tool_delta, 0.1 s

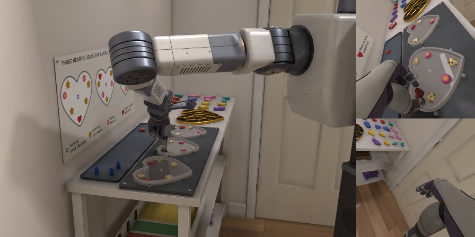R 677 161 1498, 0 100 0, -35 0 94, 96, tips 15 -12 123, 21 106 124, 4 106 125, -13 107 122, -28 104 102. L -46 436 1170, 1 100 0, 3 0 -100, 13, tips 15 -27 125, 15 -67 126, 6 -44 72, -9 -41 64, -22 -39 58. Base. Camera 456, 0 27 96, 100 0 0

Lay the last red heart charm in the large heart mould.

R500500500 L500500487t500500499i500501500m500500501r500500502l500500501 B500500500
